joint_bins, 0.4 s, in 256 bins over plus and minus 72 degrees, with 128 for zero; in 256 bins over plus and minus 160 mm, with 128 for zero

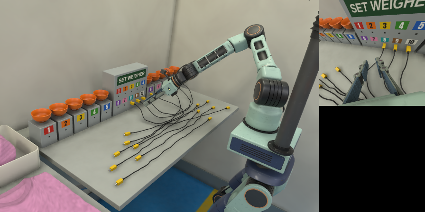R joints 60 61 61 119 -127 16 65, 612 12 924, 62 33 -71, 47 -88 -1, 28. Torso joints 390. Camera -142 1078 1518, 49 -76 -42, -81 -58 11

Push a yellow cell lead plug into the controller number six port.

114 121 120 130 130 110 117 52 128
